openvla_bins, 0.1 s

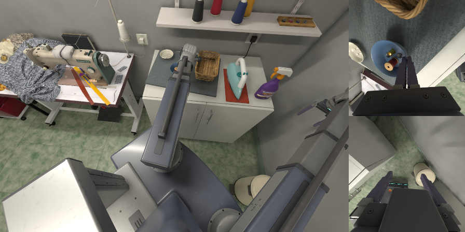R 748 17 760, 0 47 88, 64 68 -36, 80. L 46 -272 899, -12 19 97, 36 92 -13, 2. Camera 746, 0 -47 -88

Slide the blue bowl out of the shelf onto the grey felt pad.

128 132 135 128 128 128 255 128 132 135 129 128 128 0
